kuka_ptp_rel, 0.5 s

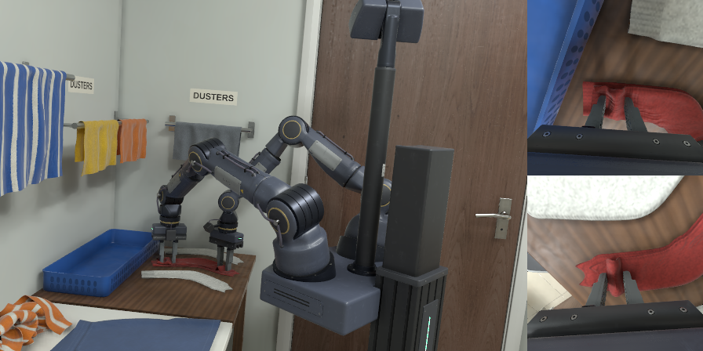R joints -30 67 -8 84 -16 38 -58, 484 28 18, 0 1 -100, 99 14 0, 25. L joints -4 74 -2 50 -22 59 -12, 644 143 18, 0 0 -100, -47 -88 0, 29. Torso joints 539. Base. Camera -678 1130 552, 67 -73 -13, -73 -68 8

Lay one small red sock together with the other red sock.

R: PTP_REL {A1 -0.47, A2 -0.60, A3 -0.15, A4 1.67, A5 -0.12, A6 -0.96, A7 0.58}
R: GRIP(45.5)
L: PTP_REL {A1 0.66, A2 0.27, A3 0.07, A4 -1.17, A5 0.05, A6 0.65, A7 -0.89}
L: GRIP(45.8)
